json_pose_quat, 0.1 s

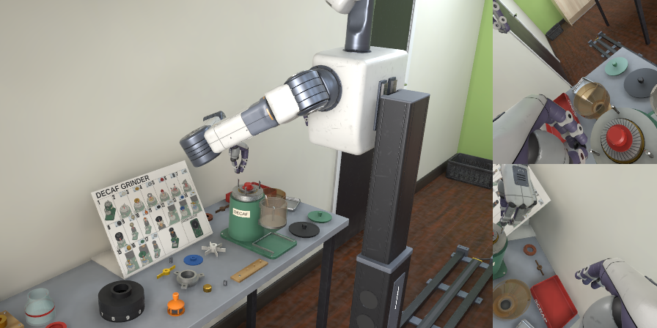R 451 -301 395, 0 0 -100, 87 50 0, 96, tips 15 -12 123, 21 106 124, 4 106 125, -13 107 122, -28 104 102. L 495 -24 263, -1 0 -100, 4 100 0, 3, tips 15 -37 124, 23 -53 125, 7 -56 126, -10 -42 56, -22 -41 51. Base. Camera -642 1353 961, 58 -73 -36, -77 -63 3
{"right": {"position": [0.451, -0.301, 0.395], "rotation": [0.001, -0.500, -0.866, 0.000], "gripper": 0.096, "thumb": [0.015, -0.012, 0.123], "index": [0.021, 0.106, 0.124], "middle": [0.004, 0.106, 0.125], "ring": [-0.013, 0.107, 0.122], "little": [-0.028, 0.104, 0.102]}, "left": {"position": [0.495, -0.024, 0.263], "rotation": [0.004, -0.020, -1.000, 0.002], "gripper": 0.003, "thumb": [0.015, -0.037, 0.124], "index": [0.023, -0.053, 0.125], "middle": [0.007, -0.056, 0.126], "ring": [-0.010, -0.042, 0.056], "little": [-0.022, -0.041, 0.051]}, "base": [0.000, 0.000, 0.000]}

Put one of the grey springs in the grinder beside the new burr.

{"right": {"position": [0.450, -0.300, 0.396]}, "left": {"position": [0.497, -0.026, 0.249], "rotation": [0.001, -0.007, -1.000, 0.002], "gripper": 0.000, "thumb": [0.015, -0.046, 0.121], "index": [0.023, -0.051, 0.124], "middle": [0.006, -0.048, 0.122], "ring": [-0.011, -0.042, 0.056], "little": [-0.021, -0.041, 0.051]}}
